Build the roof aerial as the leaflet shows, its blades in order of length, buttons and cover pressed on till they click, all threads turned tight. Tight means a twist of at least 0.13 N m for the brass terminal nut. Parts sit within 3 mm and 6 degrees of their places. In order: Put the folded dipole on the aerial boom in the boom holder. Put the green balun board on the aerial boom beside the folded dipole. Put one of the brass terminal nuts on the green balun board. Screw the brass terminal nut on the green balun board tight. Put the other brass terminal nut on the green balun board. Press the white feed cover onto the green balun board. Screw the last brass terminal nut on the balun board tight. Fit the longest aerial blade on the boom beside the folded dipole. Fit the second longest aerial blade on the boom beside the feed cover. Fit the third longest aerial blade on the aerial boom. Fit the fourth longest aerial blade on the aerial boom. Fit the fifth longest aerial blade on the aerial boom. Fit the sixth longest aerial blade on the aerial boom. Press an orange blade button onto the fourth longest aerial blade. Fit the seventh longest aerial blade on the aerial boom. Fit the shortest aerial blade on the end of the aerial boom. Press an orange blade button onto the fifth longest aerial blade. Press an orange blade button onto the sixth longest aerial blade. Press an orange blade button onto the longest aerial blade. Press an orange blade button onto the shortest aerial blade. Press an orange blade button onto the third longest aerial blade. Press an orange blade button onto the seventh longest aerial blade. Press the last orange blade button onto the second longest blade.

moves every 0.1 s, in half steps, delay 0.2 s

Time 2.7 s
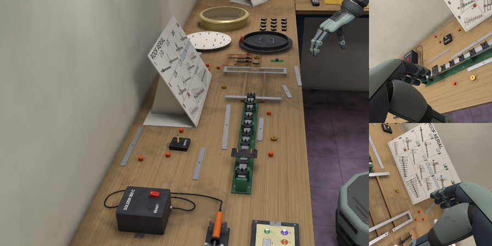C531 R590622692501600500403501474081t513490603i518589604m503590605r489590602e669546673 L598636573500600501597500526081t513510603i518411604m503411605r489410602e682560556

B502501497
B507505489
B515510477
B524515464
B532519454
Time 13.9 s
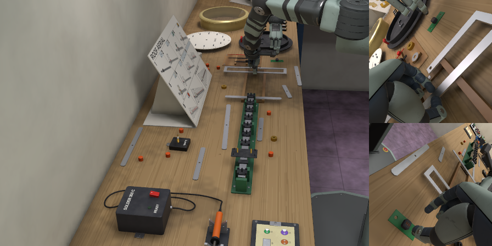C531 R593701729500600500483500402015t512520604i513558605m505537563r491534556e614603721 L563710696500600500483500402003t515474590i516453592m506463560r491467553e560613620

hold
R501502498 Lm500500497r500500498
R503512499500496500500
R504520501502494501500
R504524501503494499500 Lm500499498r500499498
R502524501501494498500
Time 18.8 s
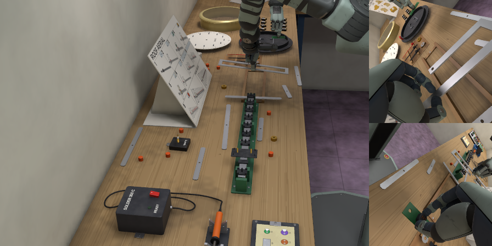C531 R593682730500600500488500401003t513529604i513551605m506538553r491536547e617587718 L554684645500600500483500402003t515473591i516453593m506462553r491464547e548581579

L481500389
L481498389
L482498392
L480498391
L481500389
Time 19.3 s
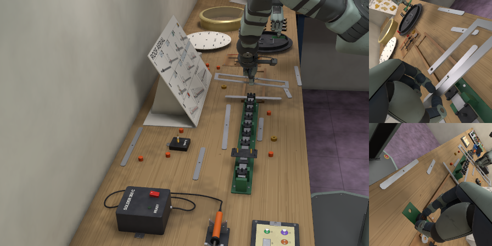C531 R593682729500600500488500401003t513529604i513551605m506538553r491536547e617588718 L548684615500600500483500402003t515473591i516453593m506462553r491464547e550579553

L481500389500500500500
L482498392
L480498391
L482498392
L482500392
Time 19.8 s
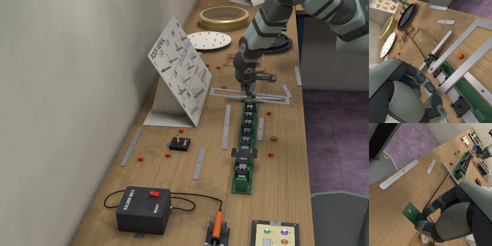C531 R593682729500600500488500401003t513529604i513551605m506538553r491536547e617588718 L543684585500600501482501402003t515473591i516453593m506462553r491464547e561578531

L480500391e514496486
L481500389e503496499
L482498392e498502499
L482500392e503514488
L482502394
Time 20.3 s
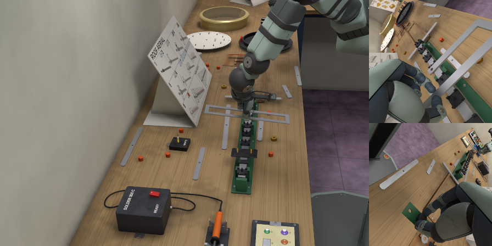C531 R593682729500600500488500401003t513529604i513551605m506538553r491536547e617588718 L537684555500600501482501402003t515473591i516453593m506462553r491464547e567577525

L483506396
L487512413
Rt502510497r500501500 L490522432
L492528454
L497526475
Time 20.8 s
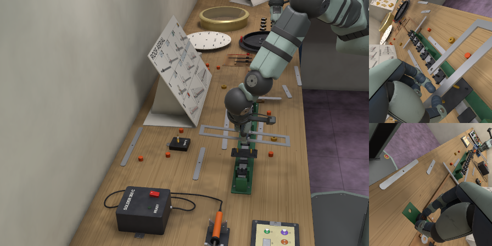C531 R593682729500600500488500401003t513529604i513551605m506538553r491536547e617588718 L532686529500600500482500402003t515473591i516453593m506462553r491464547e568583519

L500518489
hold
hold
L503498503
hold
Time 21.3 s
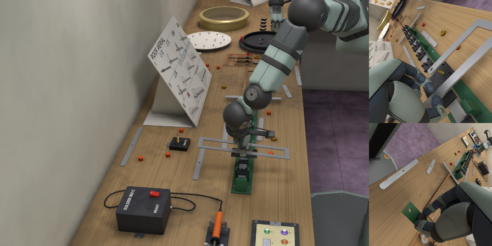C531 R593682729500600500488500401003t513529604i513551605m506538553r491536547e617588718 L531692523500600500482500402003t515473591i516453593m506462553r491464547e567590516

hold
hold
R503500503 L505498504
hold
hold
hold
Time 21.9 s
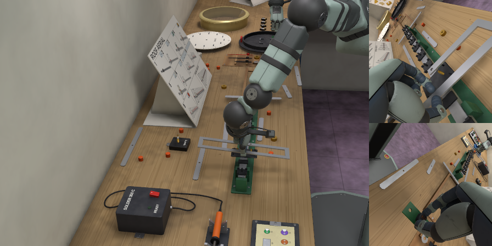C531 R593682729500600500488501401003t513529604i513551605m506538553r491536547e617588718 L531692524500600500482500402003t515473591i516453593m506462553r491464547e567590517

L501502503502500494500
L501508503503502488500
L504512501501504487500
R502500501 L503510503500504489500
L503506503499502491500
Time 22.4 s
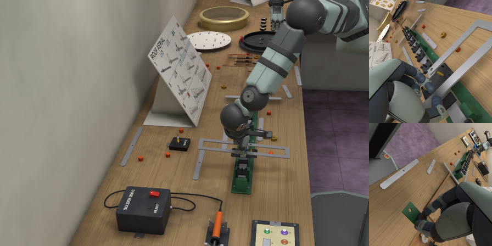C531 R593682730500600500488500401003t513529604i513551605m506538553r491536547e617588718 L531693524506600501481502402003t515473591i516453593m506462553r491464547e566592517

hold
hold
hold
L503498499501500503500
L501502498
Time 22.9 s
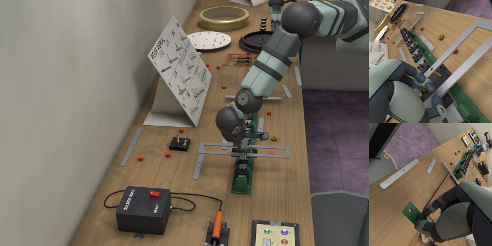C531 R593682730500600500488500401003t513529604i513551605m506538553r491536547e617588718 L532695525511599500480503402003t515473591i516453593m506462553r491464547e564595518

L503506499499500502500
L502508501
L502506501
L502506501
L504506501
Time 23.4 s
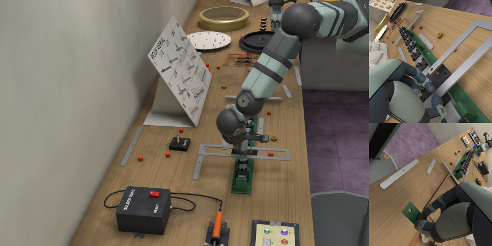C531 R593682730500600500488500401003t513529604i513551605m506538553r491536547e617588718 L532696524510600500480502402003t515473591i516453593m506462553r491464547e564596517

L504506501
L502506501
L502508501
L502508501
L504506500
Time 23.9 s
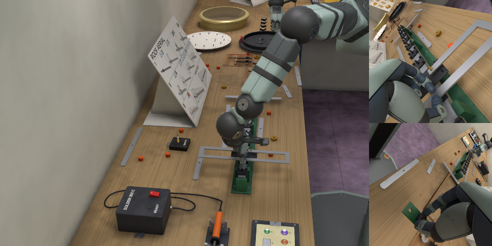C531 R593682730500600500488500401003t513529604i513551605m506538553r491536547e617588718 L532698524510600500480502402003t515473591i516453593m506462553r491464547e563598517

L504504501
hold
L503498499t499494498i501507496
L503498499
hold
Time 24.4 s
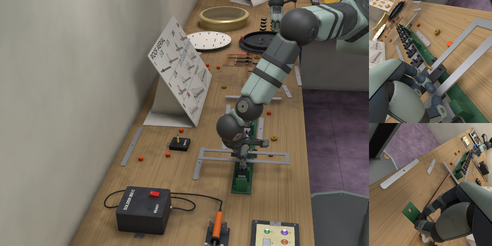C531 R593682730500600500488500401003t513529604i513551605m506538553r491536547e617588718 L532700524509600500480502402003t515473591i516453592m506462553r491464547e563599517

hold
hold
hold
L504496501t500495498i501505497
Lt500498499i500502499
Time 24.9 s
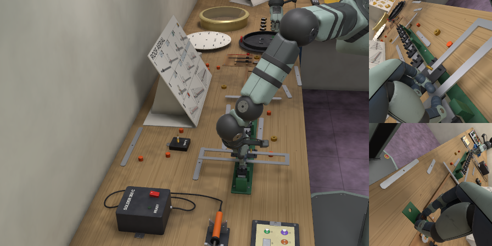C531 R593682730500600500488500401003t513529604i513551605m506538553r491536547e617588718 L532700524510600500480502402003t515473591i515453592m506462553r491464547e563599517

L502496501t500501500i500499500
hold
Lt500502500i500499500
Rt500509497i501489496 Lt500503500i499494500m500501503r500501503
Lt500505499i499492499m500501506r500502505
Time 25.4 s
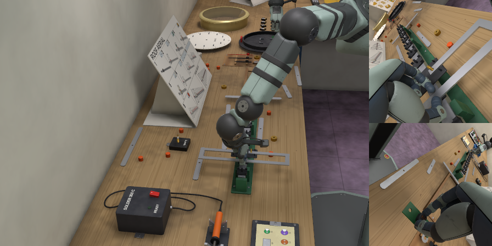C531 R593682730500600500488500401003t513529604i513551605m506538553r491536547e617588718 L532699524510600500480502402004t514474591i515453592m506462553r491464547e563599517

Li499492499m500502506r500502506
Lt500502500m500500505
Lt500499500m500500504r500501503
L502496501t500499500r500500502
L502484501
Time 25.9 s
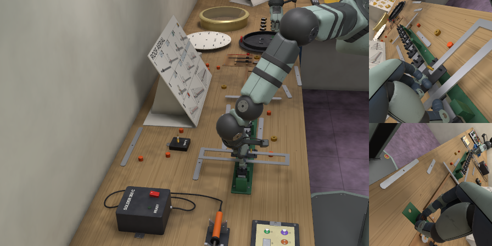C531 R593682730500600500488500401003t513528604i513550605m506538553r491536547e617588718 L532699524510600501480502402012t514479590i514444592m506464559r491466553e563599517

L502470501r500500501
L504456501
L504448501499500502500
L504448501499500508500
L504456500499500513500
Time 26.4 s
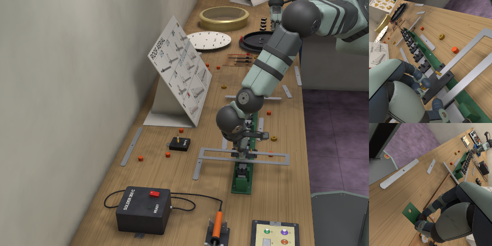C531 R593682730500600500488500401003t513528604i513550605m506538553r491536547e617588718 L531692524509600501480502402012t514478590i514443592m506464562r491466555e564594518

L504466500499500513500
L504476501500500511500
L502486501
hold
hold
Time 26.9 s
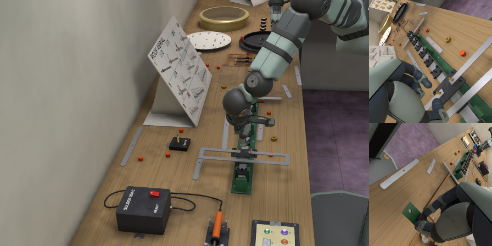C531 R593682730500600500488500401003t513528604i513550605m506538553r491536547e617588718 L532683525500600500480500402012t514478590i514443592m506464562r491466555e568584519

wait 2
Lt500502504i499497505
Lt500511511i498487512
Lt499523513i498475512
Lt501528509i500475507
Lt499521503i501482501
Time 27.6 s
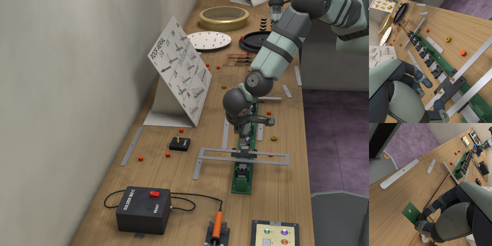C531 R593682730500600500488500401003t513528604i513550605m506538553r491536547e617588718 L531683524500600500480500402017t514481595i513438598m506464562r491466555e569584519

Lt499511499
Lt498505499
hold
hold
L503500520t500498501i500502501
L503502542t500494502i499506501
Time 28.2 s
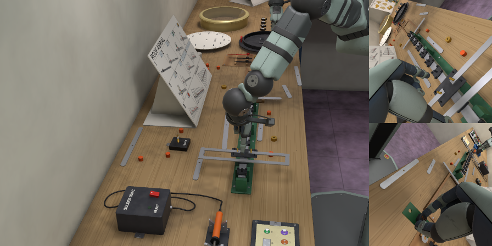C531 R593682730500600500488500401003t513528604i513550605m506538553r491536547e617588718 L531683524500600500480500402060t513511603i513413605m506464562r491466555e569584518

L501502563t500491501i499509500
L502502578t500489501i500510500
L504504598t500489500i500510500
L505506614t500490500i500510500e483488528
L504508622t500490500i500511500
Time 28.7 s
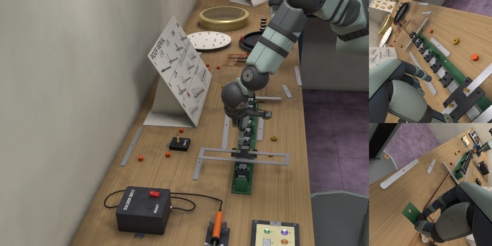C531 R593682730500600500488500401003t513528604i513550605m506538553r491536547e617588718 L531684537500600500480500402046t513502605i512423605m506464562r491466555e566581523

L503508628t500490500i500509500
L503508628t500491500i500505500
L503508630t500502500
L503508630500498500500t500498499i501507499m500500499r500500499
L503508628i500501500m500500501r500500501
